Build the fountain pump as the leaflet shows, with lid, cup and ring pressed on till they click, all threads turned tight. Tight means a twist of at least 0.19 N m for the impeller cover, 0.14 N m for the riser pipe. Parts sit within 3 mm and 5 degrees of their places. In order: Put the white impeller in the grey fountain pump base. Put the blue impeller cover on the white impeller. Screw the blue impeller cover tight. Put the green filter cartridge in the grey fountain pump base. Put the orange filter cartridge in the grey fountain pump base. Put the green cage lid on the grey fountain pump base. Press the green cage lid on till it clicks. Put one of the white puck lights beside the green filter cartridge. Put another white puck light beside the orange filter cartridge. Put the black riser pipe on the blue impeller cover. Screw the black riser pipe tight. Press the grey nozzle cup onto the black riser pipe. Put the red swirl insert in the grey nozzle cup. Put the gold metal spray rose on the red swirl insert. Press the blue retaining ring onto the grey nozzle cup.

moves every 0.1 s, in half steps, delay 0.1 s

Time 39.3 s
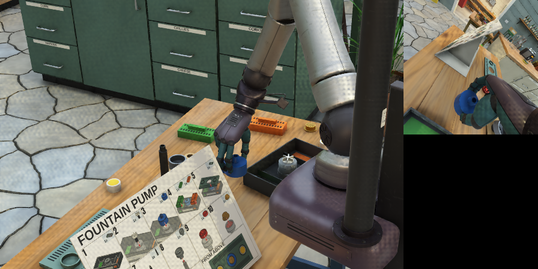C530 R515721601499600500438500422051t515513625i524579625m507579625r491536564l480537558e550594584

R580486549500452500500e505516518
R581490552500452500500
R581494552500452500500
R581498552501452498500
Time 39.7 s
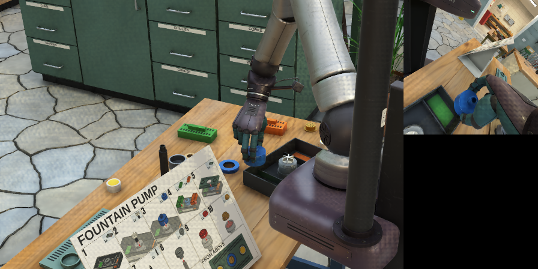C530 R528719610499600500462500407051t515513625i524579625m507579625r491536564l480537558e551597587

R581502552501452498500e525528530
R580506549501452498500e543530533
R578512549500452500500e556534536
R571518545500456500500e559536535
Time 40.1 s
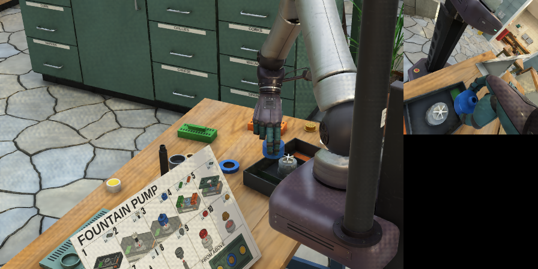C530 R541720619499600500490500401051t515513625i524579625m507579625r491536564l480537558e556601592

R557524535500468500500e553536532
R541524524501482498500e544532527
R523518513e531522517
Re514512508
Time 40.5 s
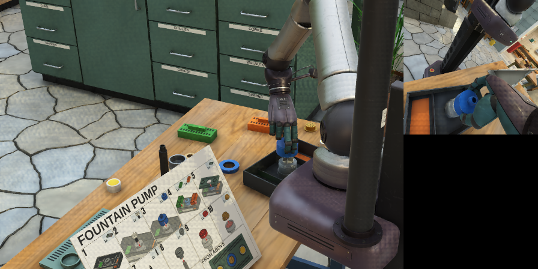C530 R551724625499600500507500400051t515513625i524579625m507579625r491536564l480537558e565607598

hold
hold
hold
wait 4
R501510498500466500500e514514510
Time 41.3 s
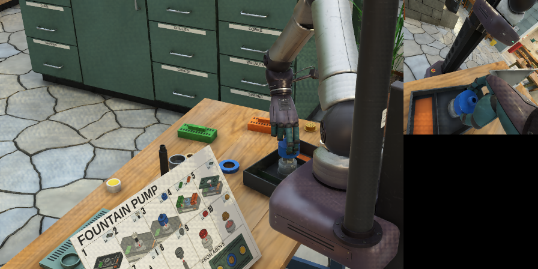C530 R551725626500600500508500400051t515513625i524579625m507579625r491536564l480537558e567608599

R501520498500434500500e526526518
R499528498499412502500e551544527
R498528499500410500500e569558530
R498520501502436501500e558548522
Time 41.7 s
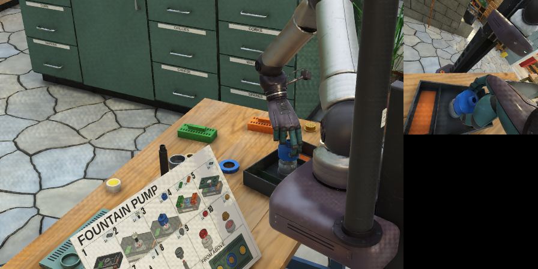C530 R551727625500600499536500407051t515513625i524579625m507579625r491536564l480537558e571611601

R499508502502466501500e534530512
hold
hold
hold
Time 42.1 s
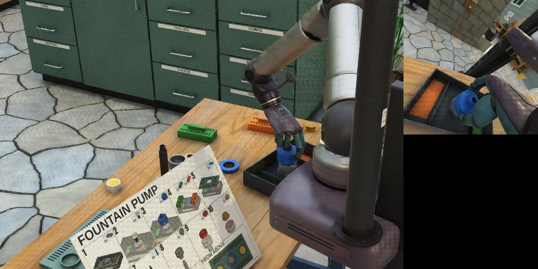C530 R551730626499600500561500421051t515513625i524579625m507579625r491536564l480537558e578618604

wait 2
R501504498
R501508498
R501512498
R501510496
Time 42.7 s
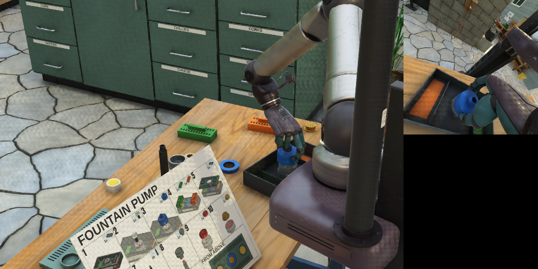C530 R551731626499600500561500421051t515513625i524579625m507579625r491536564l480537558e578618604

R501508496
hold
hold
R501502498500544500500
R501502498500590500500
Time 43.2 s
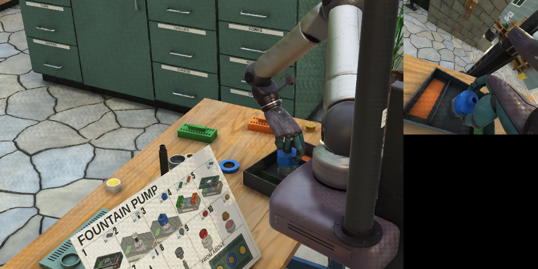C530 R551732626499600500561500421051t515513625i524579625m506579625r491536564l480537558e578619604

R501502498500624500500
R499502498500636500500
R499502498500640500500
R499502498499642502500
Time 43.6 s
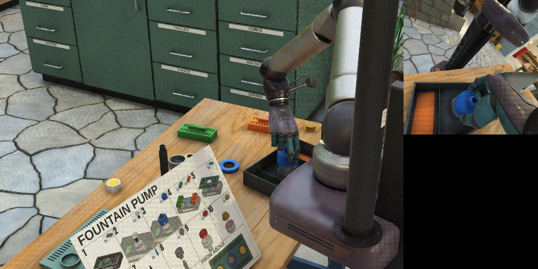C530 R551732626500600500507500400051t515513625i524579625m507579625r491536564l480537558e586620604

R499502498499642502500
R498502499499640502500
R498502499499640502500
R498502499500640500500
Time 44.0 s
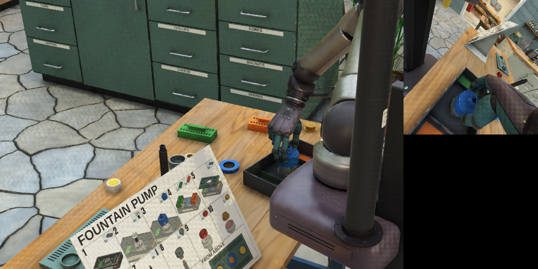C530 R551732626500600500432500427051t515512624i524578625m507579625r491536564l480537558e600617598

R498502499500642500500
R500502500500642500500
R500502500499642502500
R500502500500642500500
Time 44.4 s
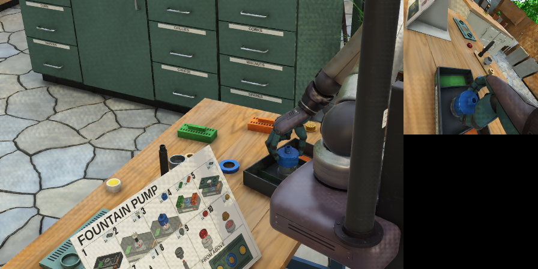C530 R550732626500600500400500499051t515512624i524578625m507578625r491536564l480537558e610610588

R500502500500640500500
R502502499500640500500
R502502499500640500500e565590506
R502502499500640500500
